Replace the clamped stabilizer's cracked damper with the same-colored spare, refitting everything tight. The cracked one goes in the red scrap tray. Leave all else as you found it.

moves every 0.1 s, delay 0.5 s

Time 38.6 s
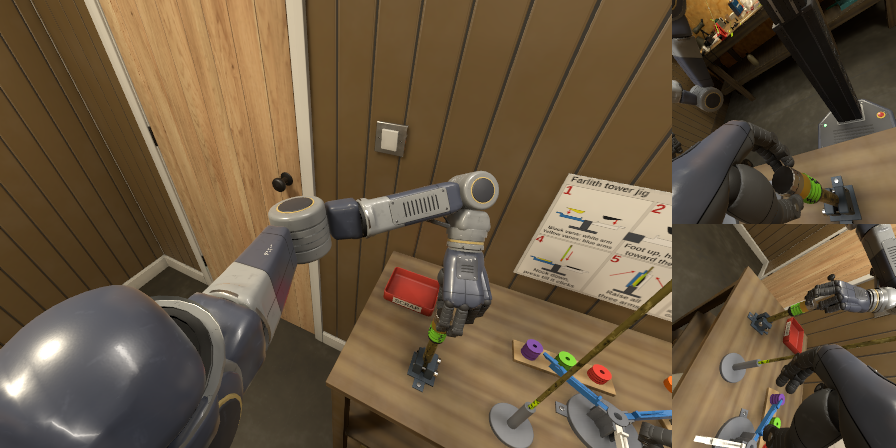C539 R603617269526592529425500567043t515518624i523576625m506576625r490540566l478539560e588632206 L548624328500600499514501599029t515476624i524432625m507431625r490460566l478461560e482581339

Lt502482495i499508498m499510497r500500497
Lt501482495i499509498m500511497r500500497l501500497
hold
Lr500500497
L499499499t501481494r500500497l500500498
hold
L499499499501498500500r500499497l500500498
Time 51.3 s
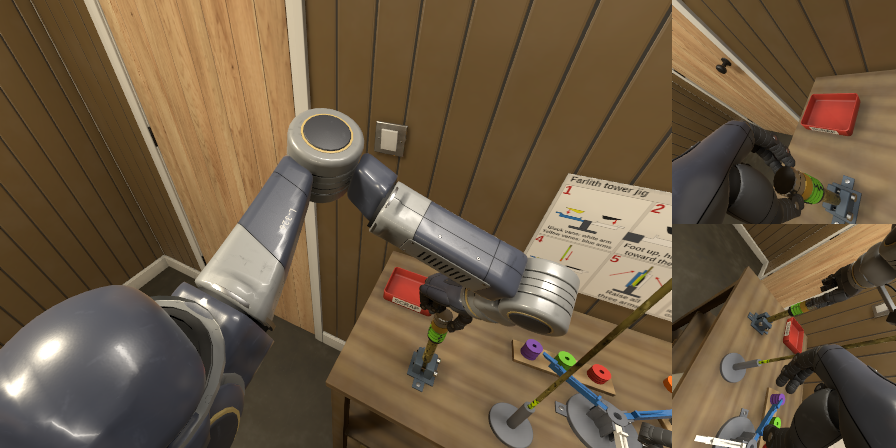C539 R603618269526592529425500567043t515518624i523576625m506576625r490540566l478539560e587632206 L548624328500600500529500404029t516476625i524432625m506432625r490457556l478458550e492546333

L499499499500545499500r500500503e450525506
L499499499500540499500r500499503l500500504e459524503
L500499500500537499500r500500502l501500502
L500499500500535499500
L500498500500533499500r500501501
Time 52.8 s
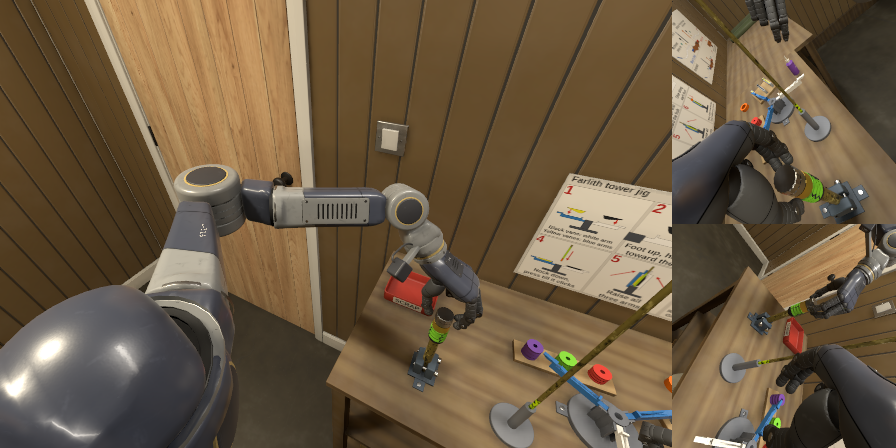C539 R603617269526592529425500567043t515518624i523576625m506576625r490540566l478539560e588631206 L548624328500600500413500550037t515480625i524427626m506427625r490459566l479461559e449568341

L499498499501533500500
hold
hold
hold
L498500500500500500500
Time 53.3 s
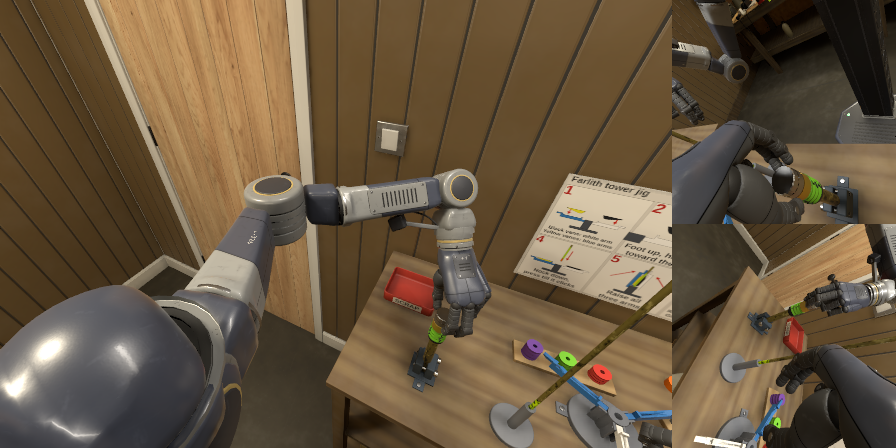C539 R603617269526592529425500567043t515518624i523576625m506576625r490540566l478539560e588631206 L548624327500600499494501600037t515480625i524427626m506427625r490459566l479461559e473573342

hold
Lt500494500i500505500m500505500
hold
Li500506500m500505500
Lt501500500i500506500m500505500
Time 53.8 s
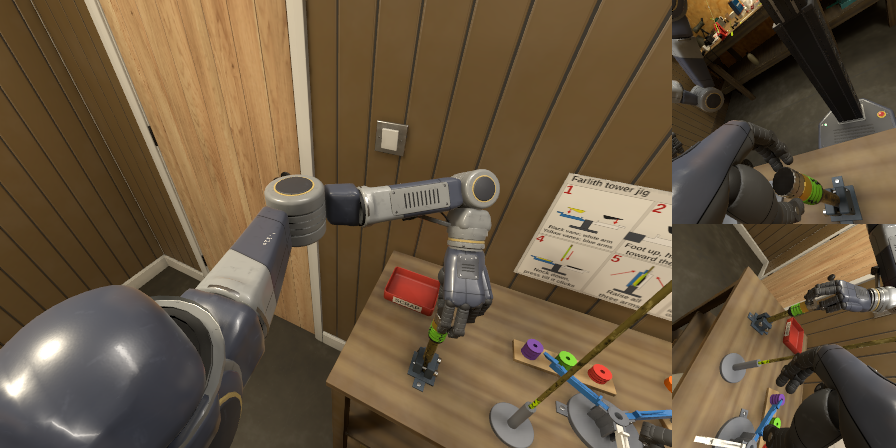C539 R603617269526592529425500567043t515518624i523576625m506576625r490540566l478539560e588631206 L548623327500600500514500599037t515480625i524427626m506427625r490459566l479461559e481572340

Li500506500m500505500
Li500506500m500501500
Lt501490498i500503499m500503498r500500499
Lt501480495i499507498m500507497r500500497l500500498
Lt502476493i498509496m500510496
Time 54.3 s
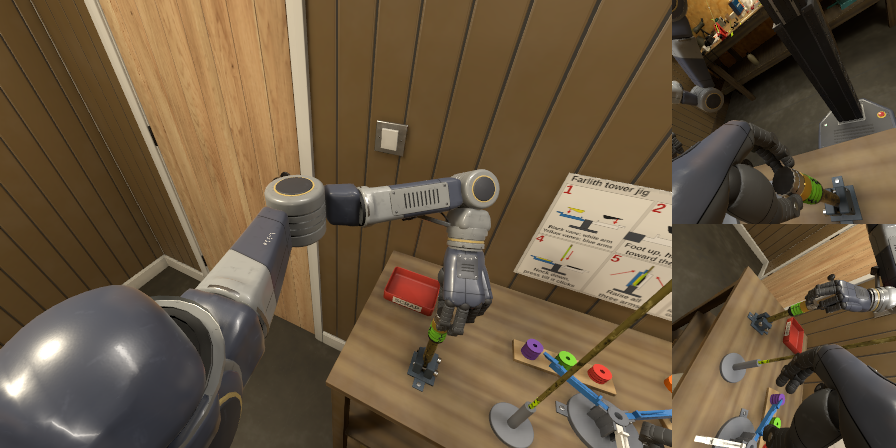C539 R603617269526592529425500567043t515518624i523576625m506576625r490540566l478539560e588631206 L548624327500600500514500599028t515475625i524432626m506432626r490459566l479461559e481572340

Lt501482495i499508497m500508497r500500497l501500497
L499499499500494500500r500500497l501499497
L499499499500483500500i499509497e484501503
L499499499500469500500r499500497l500500498
L499499499500457500500t502482495m499509496r499500497l500500498e458501506
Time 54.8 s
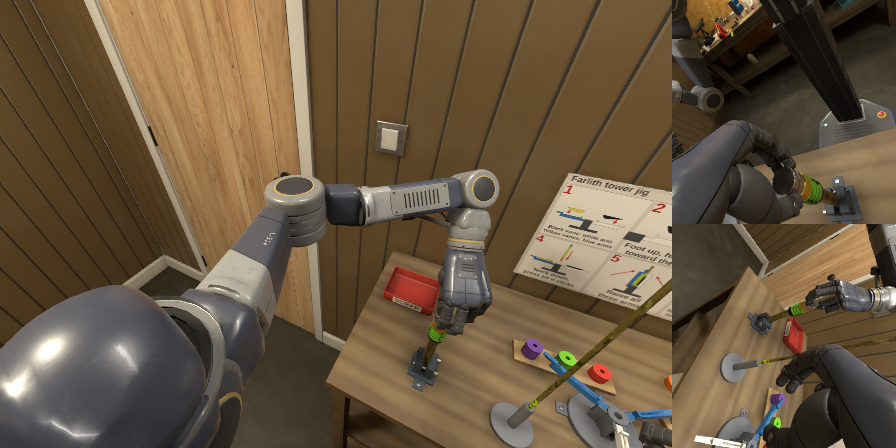C539 R603617269526592529425500567043t515518624i523576625m506576625r490540566l478539560e588631206 L548624328500600500514500599025t515474624i524435626m506434625r490459565l479461559e481572340

L499499500500450500500l500500498
L499498500500447500500t503480494i498510497m500510496r500499497l500499498
L499498500500448499500t503478493i498511497m500511496l500499498e453490497
L499498500500451499500t503477493i498512497m500512496e464477496
L499498500501455500500i498512496r500499499l500499499e478460495
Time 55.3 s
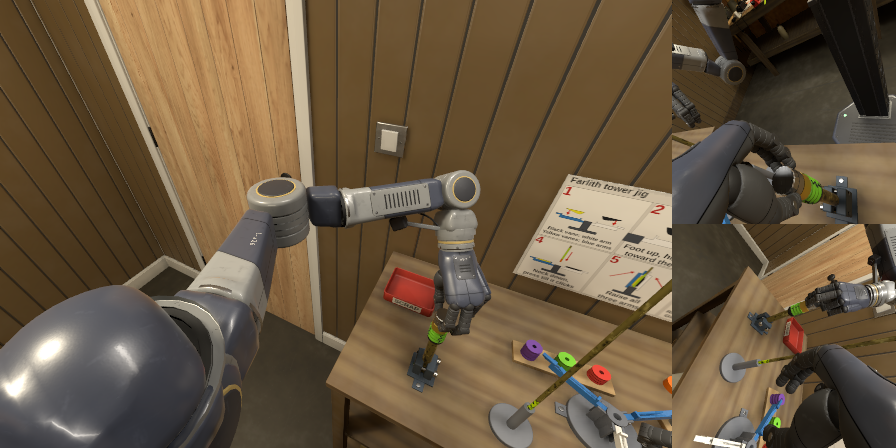C539 R603618269526592529425500567043t515518624i523576625m506576625r490540566l478539560e587632206 L548625327499600500479500598023t514473624i524435625m506434625r490460560l479461555e474574342

L499498500501461500500m499512495
L499499500500467500500
L499499500500469500500i497513496r500499499e503474497
L499499500500469500500e504494501
L499499500500468500500e507511504
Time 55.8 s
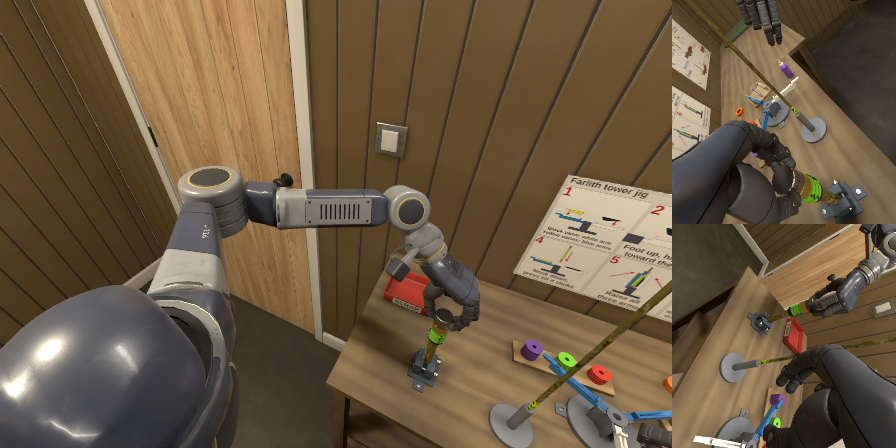C539 R603618269526592529425500567043t515518624i523576625m506576625r490540566l478539560e587632206 L548625327500600499408500539023t514472624i524435625m506433625r490459557l478459552e450569342

L499498500501467500500
L499499500501463500500
L499499501500457500500
L499498501500452500500
L498499501501449500500e554500499
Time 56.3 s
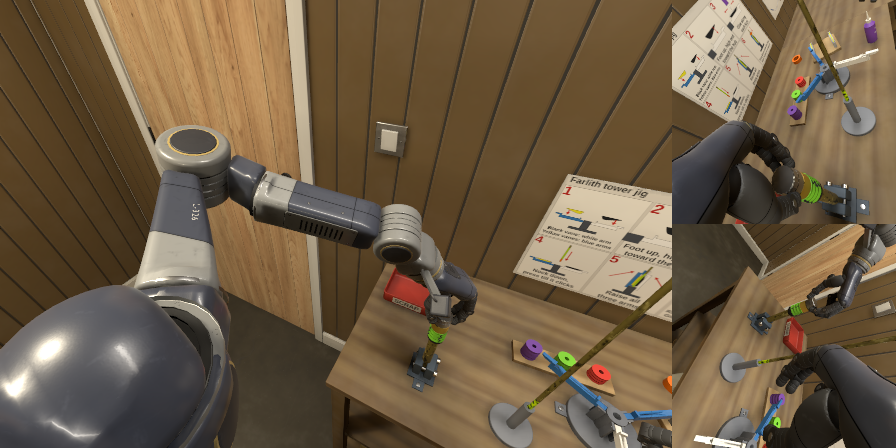C539 R603618269526592529425500567043t515518624i523576625m506576625r490540566l478539560e587632206 L548625327500600499403500478023t514472624i524434625m505434625r490458556l478459551e448553340

L498499501501447501500
L498498500500446501500e555506491
L497499500500446501500e551494485
L497499500501447501500e546475479
L497498500501452501500e538471477
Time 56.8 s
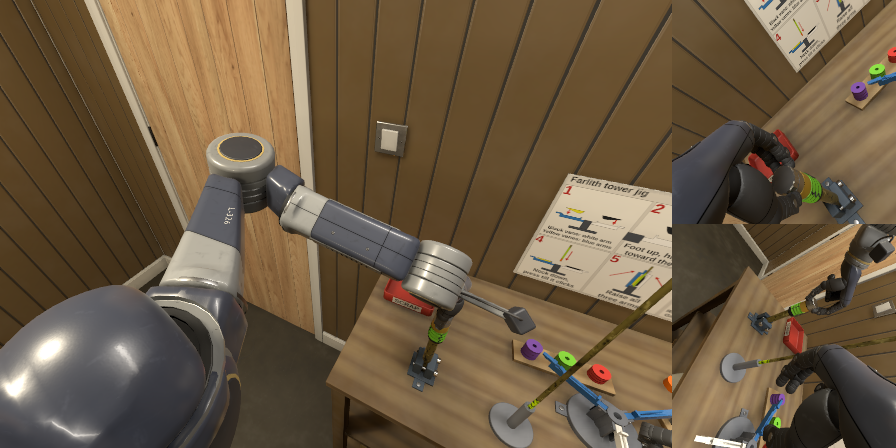C539 R603617269526592529425500567043t515518624i523576625m506576625r490540566l478539560e588632206 L548624327500600499447500415023t515472624i523434625m505434625r490458556l478459551e463557342

L497498500500471500500e520483486
hold
hold
hold
L498499499500500500500
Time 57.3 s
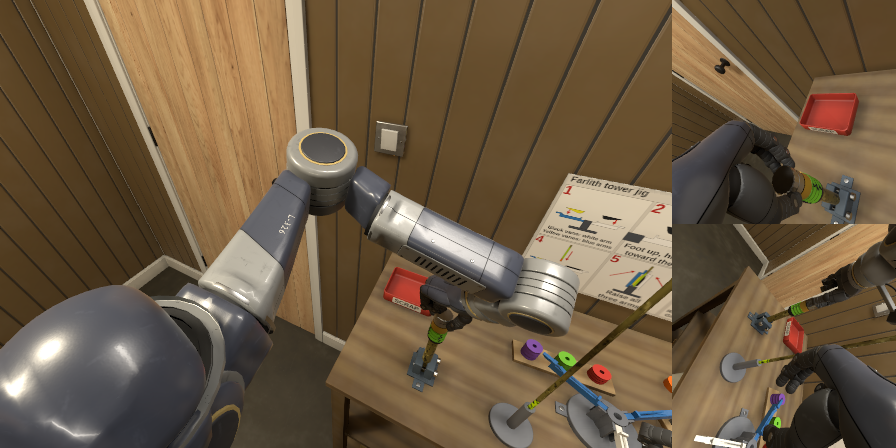C539 R603618269526592529425500567043t515518624i523576625m506576625r490540566l478539560e587632206 L548624327500600500544500410023t515473624i523435625m505435625r490458556l478459551e491553335

hold
hold
hold
L498499499500500500500t500477492
hold
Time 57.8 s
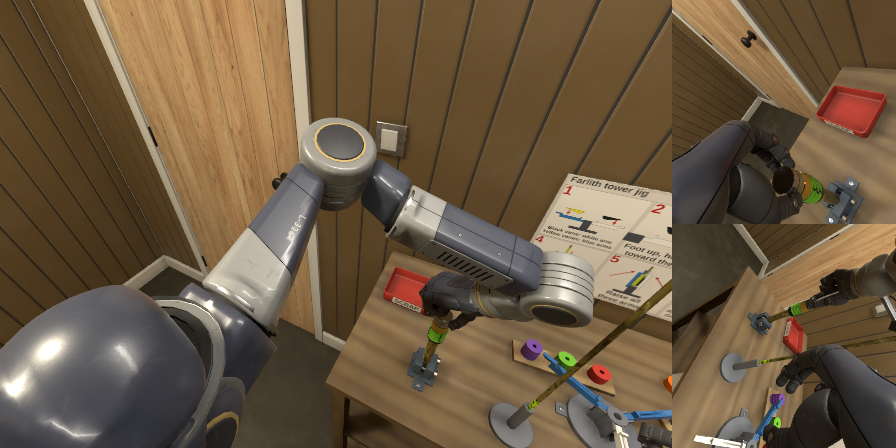C539 R603618269526592529425500567043t515518624i523576625m506576625r490540566l478539560e587632206 L548624327500600500558500419023t516473624i523435625m505435625r490458556l478459551e496549332

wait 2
L498499499500504500500t501480494i499511497m500509497
L497498499500509500500t500491498i499505499m500504499
L497498500500518500500t500501500i500499500m500499500
L498499500500529500500t499502500i500498500m500498500e483490505
L498499500500540500500t499502500i500497500m500497500
L498499500500548500500t499503500i500497500m500496500e464486509
L498500499500552499500t499504500i500495500m500495500r500502502l500501502e453496513
L498500499500553499500r500502506l500501503
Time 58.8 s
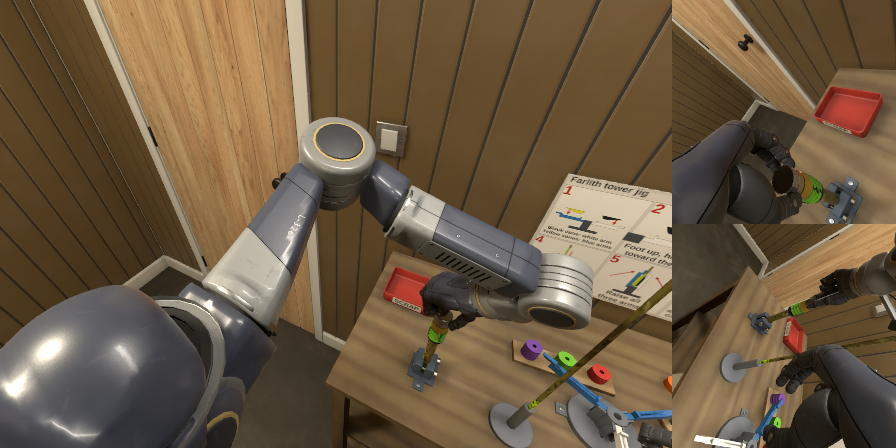C539 R603618269526592529425500567043t515518624i523576625m506576625r490540566l478539560e587632206 L548624327500600500554500416023t516473624i524434625m505434625r490458556l478459551e495548332

L499499499499552500500t500502500m501497500r500500505e441515513
L499499500499550500500r500501504l501501505
L499499500500544499500r500500502e450519505
L499499499500539498500r500500502l500500503
L500499499499537499500r500500502l500500502
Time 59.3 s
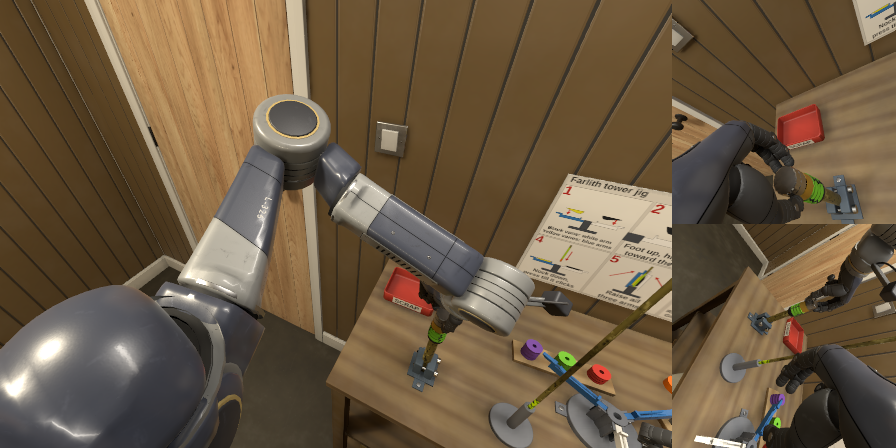C539 R603618269526592529425500567043t515518624i523576625m506576625r490540566l478539560e587632206 L548624328500600500480500402033t515478625i524430626m505430625r490458556l478459551e479543337

L500499500500534499500r500500502l500500502
L500499500500532499500r500500502
L500499500500532500500r500500502
L500499500500533499500
L499500499500535499500
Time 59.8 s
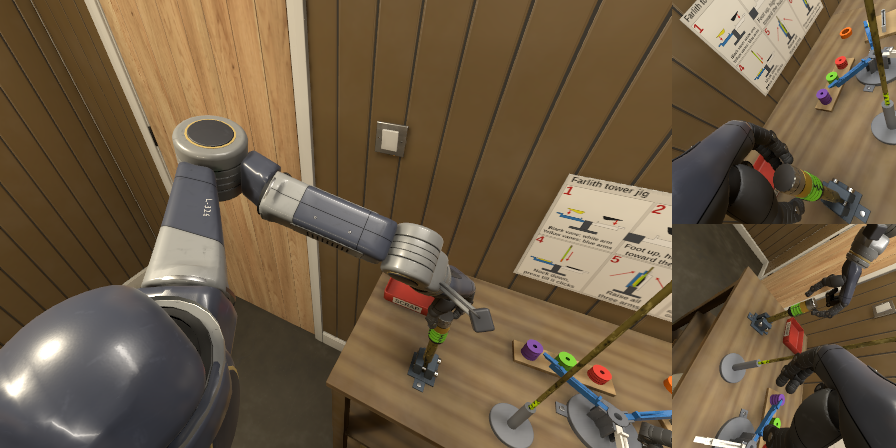C539 R603618269526592529425500567043t515518624i523576625m506576625r490540566l478539560e588632206 L548624327499600500411499454037t515480624i524427626m506427625r490459563l479460557e453551340

L499500499500537500500e513530505
L499500498501543500500
L500500498501549500500e536520504
L500500499500552500500
L500500499500552500500e552503500
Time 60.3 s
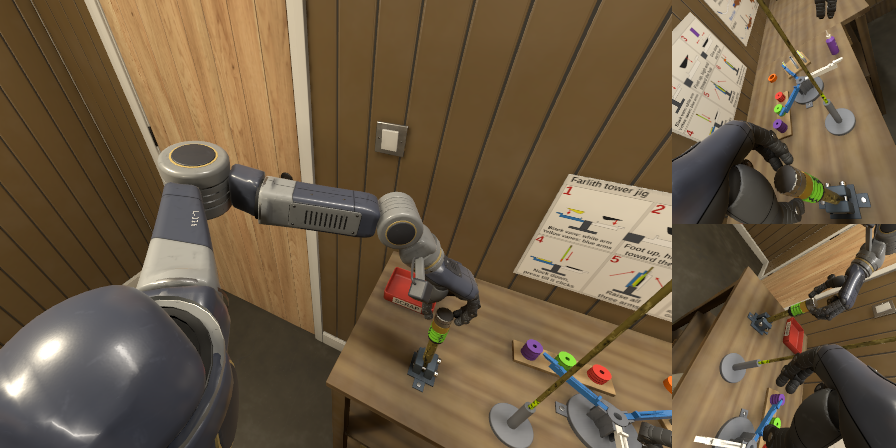C539 R603618269526592529425500567043t515518624i523576625m506576625r490540566l478539560e588632206 L548624328500600500401500515037t515480624i524427626m506427625r490459565l478460559e446561341

L499500499501552500500
L499499499501551500500e554494492
Re500499500 L499499499500535500500
L498500499501514500500
hold
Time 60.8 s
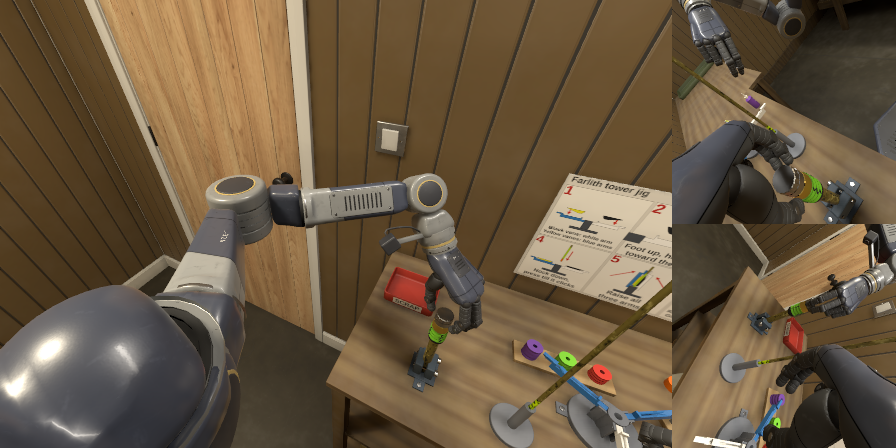C539 R603617269526592529425500567043t515518624i523576625m506576625r490540566l478539560e588632206 L548624328500600499446500584037t515480624i524427626m506427625r490460566l478460559e461574342

hold
hold
hold
Lt500495500i500505500m500505500
hold
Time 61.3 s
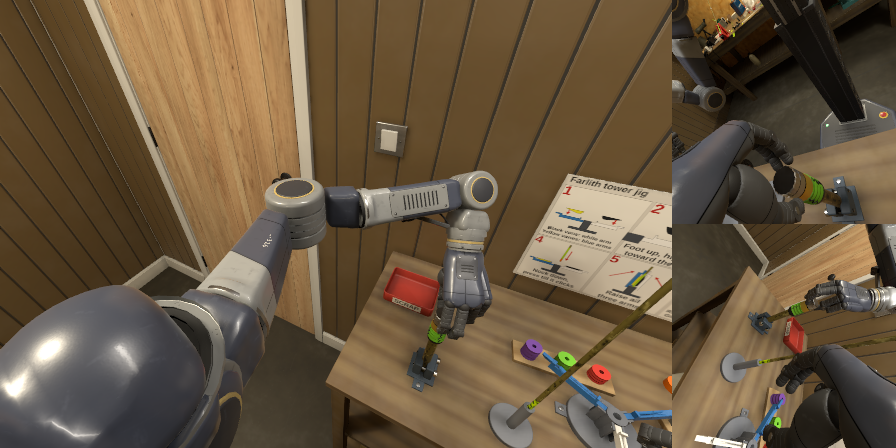C539 R603618269526592529425500567043t515518624i523576625m506576625r490540566l478539560e587632206 L548624327500600499513501599037t515480624i524427626m506427625r490459566l478460559e481574340

Lt500495500i500506500m500505500
Lt500495500i500506500m500505500
Lt500501500i500506500m500505500
L499499499t500498499i500502499m500502499
Lt501488497i499505498m500505498r500500499l501500499
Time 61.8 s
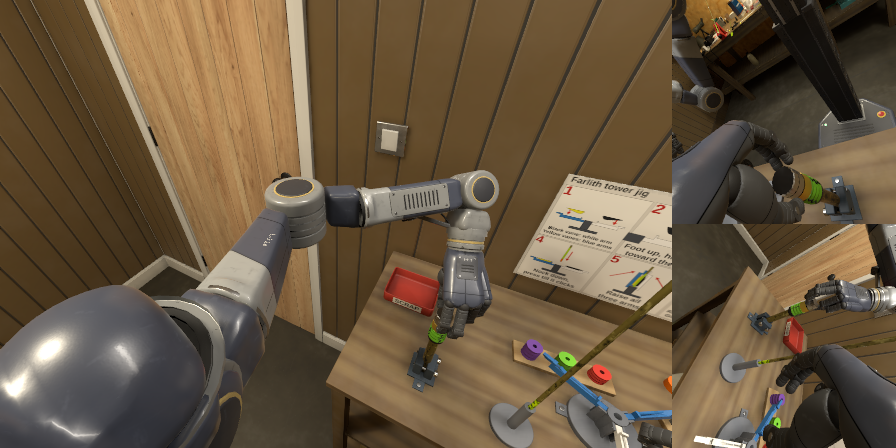C539 R603618269526592529425500567043t515518624i523576625m506576625r490540566l478539560e587632206 L548624327500600500514500599036t515479625i524428626m506427625r490460566l478460559e481573340

Lt502478494i498508497m500508496r500500497l501500497
L499499500500495500500t502474492i498511497m499511496
L499499499500484500500t502476492m499511495r500500497e485500503
L499499499500471500500i498512496m499512495r500500497l500500498
L499499499500458500500l500500498e460501506
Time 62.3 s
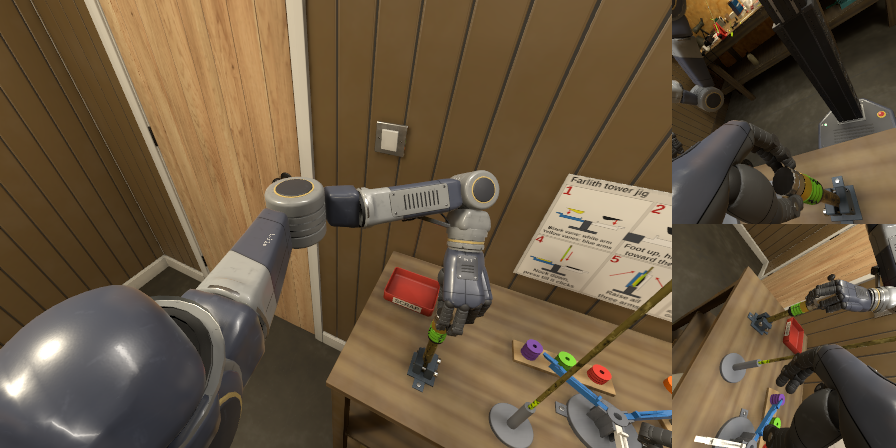C539 R603618269526592529425500567043t515518624i523576625m506576625r490540566l478539560e587632206 L548624327500600500514500599027t515476625i524435626m506433626r490460566l478460559e481573340

L499498499500450500500t502478493r500500497l500500498
L500498499500447500500r500500497l500499498e451496501
Re499499500 L500498500500448499500
L500498500500451499500r499499498l500499498
L500498500500455499500e475467495
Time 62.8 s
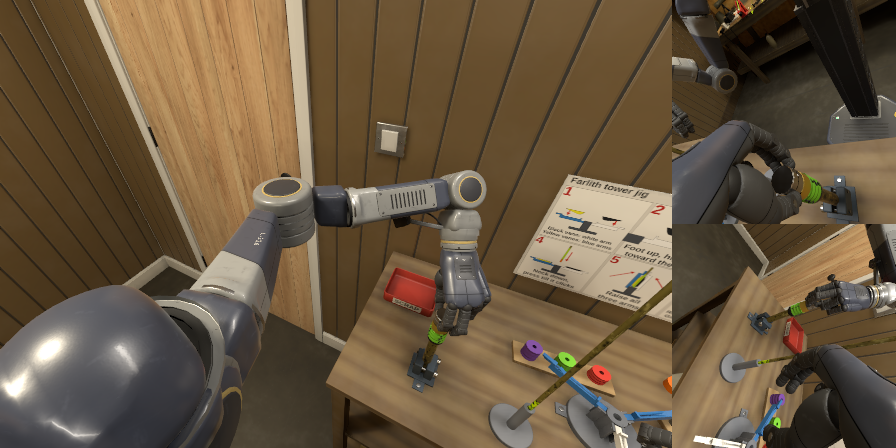C539 R603618269526592529425500567043t515518624i523576625m506576625r490540566l478539560e587632206 L548625327500600500490500599023t515472624i524435625m506433625r490460562l479460556e474574341

L500498501500461499500
L500498501500465500500m500512495r500499498l500499498
L499498501500468500500e503473496
L499498501501469500500e504495500
L499498501501467500500r500498499e507512504
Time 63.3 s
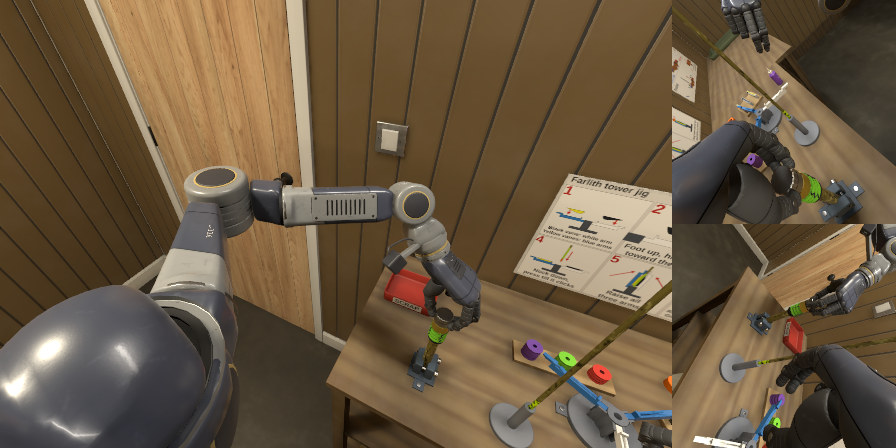C539 R603618269526592529425500567043t515518624i523576625m506576625r490540566l478539560e588632206 L548625327499600500413499549023t515472624i523435625m506433625r490459558l479459553e450568342

L499498501500466499500
L499498501500464499500
L499498501501458500500
L499498501501452501500
L498498501501449500500e555502499
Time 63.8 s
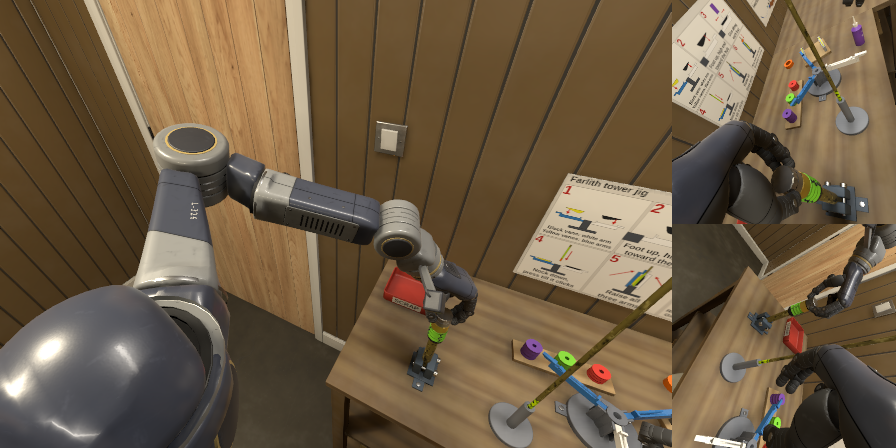C539 R603617270526592529425500567043t515518624i523576625m506576625r490540566l478539560e587632207 L548624327499600500401499485023t515472624i524435625m506433625r490458556l478458551e447553340

L498498501501447500500e558502494
L497498501500446501500e556505490
L497498501500446501500e550494486
L496499500501447501500e547475479
L496498500501452501500e537470478
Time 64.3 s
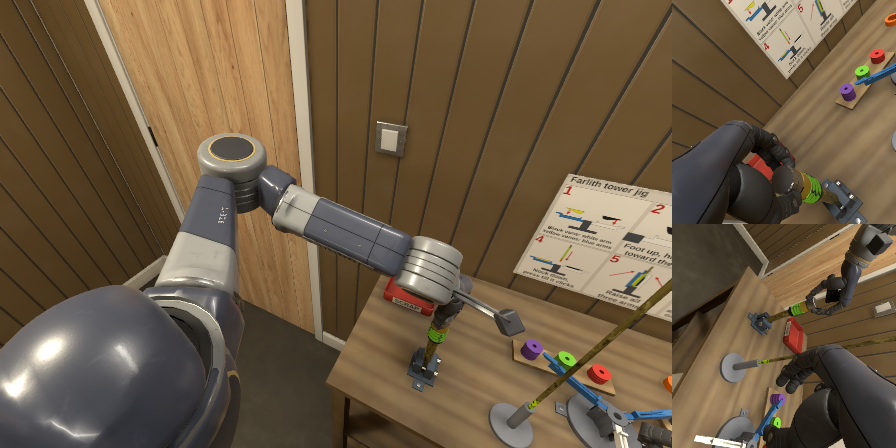C539 R603618269526592529425500567043t515518624i523576625m506576625r490540566l478539560e587632206 L548624327500600499438499421023t516472624i524435625m506433625r490457555l478458551e463557342

L496498500500471500500e520483486
Lt500478493e506494495
L496498499500499500500
hold
hold
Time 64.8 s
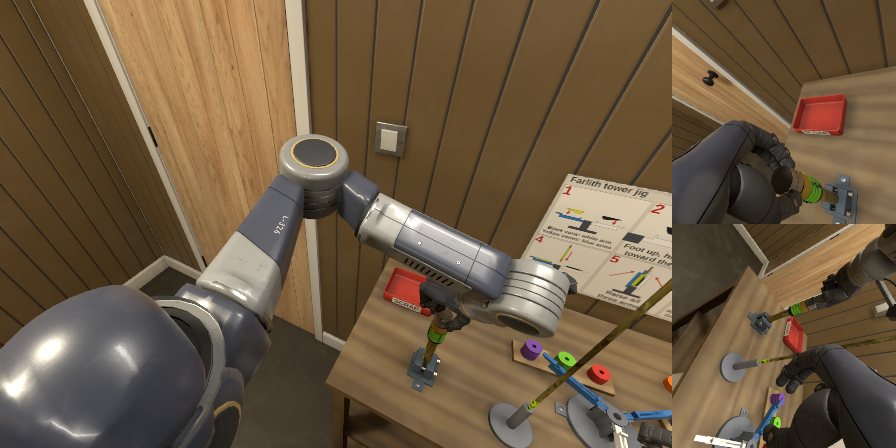C539 R603618269526592529425500567043t515518624i523576625m506576625r490540566l478539560e587632206 L548624327500600500534500406022t516472624i524435625m506434625r490457555l478458551e491554336

L498499499500500500500
hold
hold
hold
L498499499500500500500
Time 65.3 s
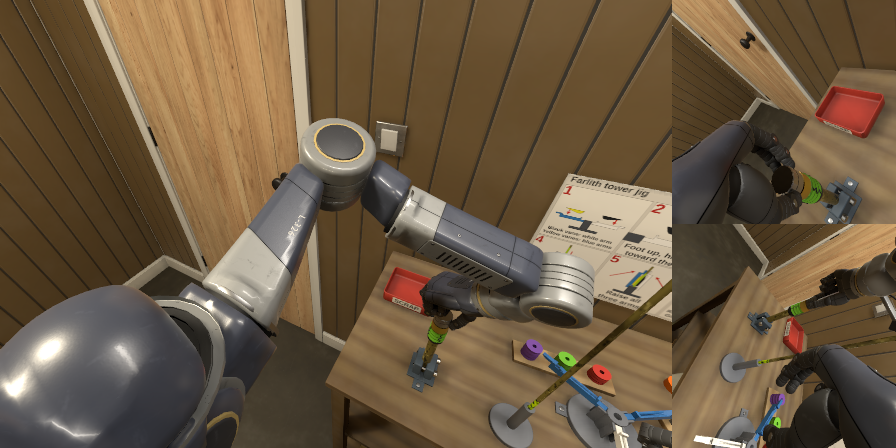C539 R603618269526592529425500567043t515518624i523576625m506576625r490540566l478539560e587632206 L548624327500600500557500418023t515472624i524435625m506434625r490457555l478458551e496549332

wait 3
L497498499500504500500t501480494i499510497m500511496
L496498499500509501500t500491498i499505499m500505498
L496498499500519501500t500501500i500499500m500499500
L497498500500529500500t499502500i500498500m500498500e482489505
L497498500500540500500t499502500i500497500m500497500
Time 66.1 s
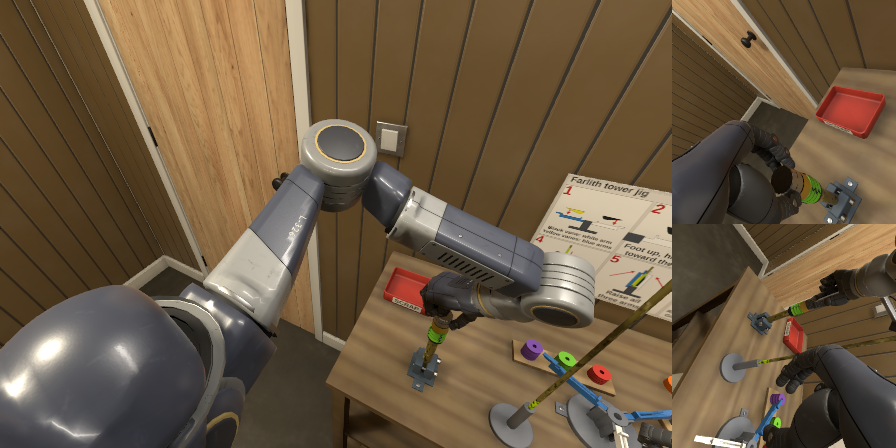C539 R603618269526592529425500567043t515518624i523576625m506576625r490540566l478539560e587632206 L549624327501600500558500419022t515472624i523435625m506434625r490457555l478458551e496549332

L497499500500549500500t499503500i500497500m500496500e463486509
L498500500500552500500t499504500i500495500m500496500r500501502l500501501
L498500499500552500500t499504500m500497500r500502506l501502505e447506514
L499500499499551499500t500502500r500502505l500502504
L499499499499549499500r500503504l501501506e443520509
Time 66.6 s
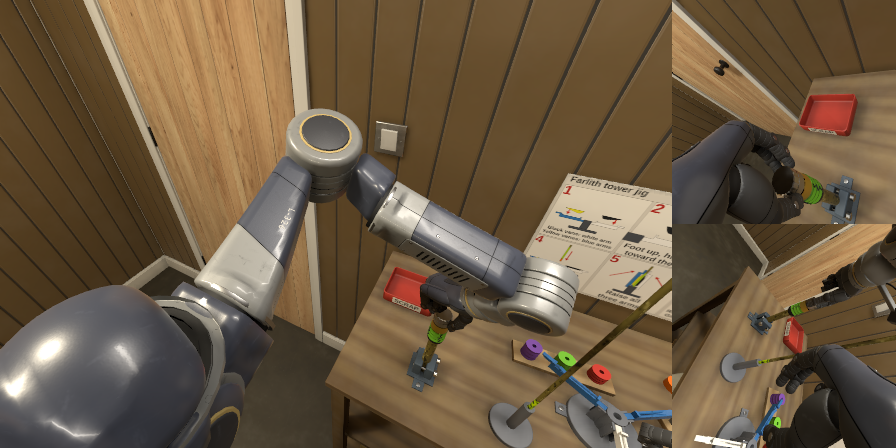C539 R603618269526592529425500567043t515518624i523576625m506576625r490540566l478539560e587632206 L548624328500600500527500404028t516475624i524433625m506432625r490457555l478458551e492546333

L499498499500544499500i500499500r500502504l500501504
L499499499500539499500l501501504e463516501
L499500499500537499500l500500502
L499500499500535499500r500500502
L500499500500533499500l500500501
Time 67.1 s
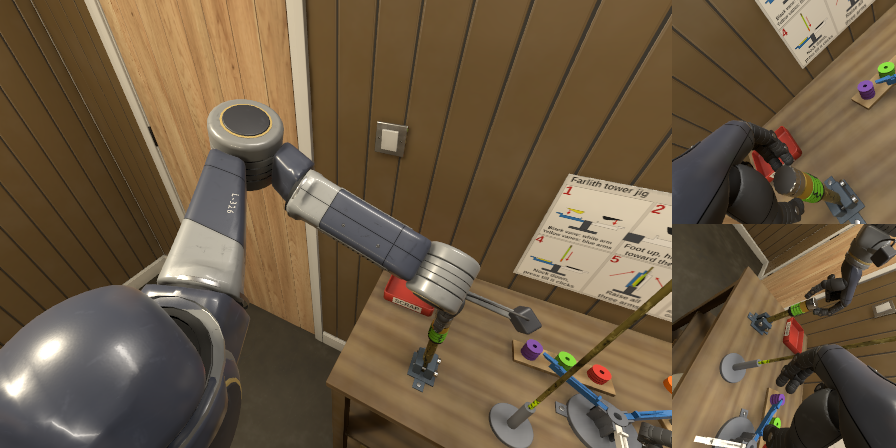C539 R603618269526592529425500567043t515518624i523576625m506576625r490540566l478539560e587632206 L548624328499600500436499423036t515479624i524428625m506427625r490459560l478460555e467545339

L500499500500532499500
L499499499500533500500r500499501
L499499499500535500500
L499500499500538500500e513533504
L499500499501543500500
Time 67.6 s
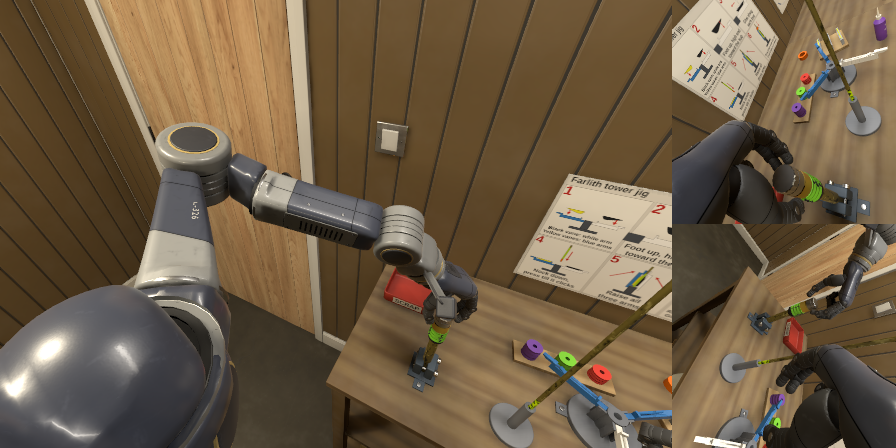C539 R603618269526592529425500567043t515518624i523576625m506576625r490540566l478539560e588632206 L548624327500600500401500484037t515479624i524427625m506427625r490461565l478461559e448553340

L500500499501549500500e537518504
L500500498500552500500
L500499498500552500500e551502500
L499500499500552500500
L499500499501551500500e555492493
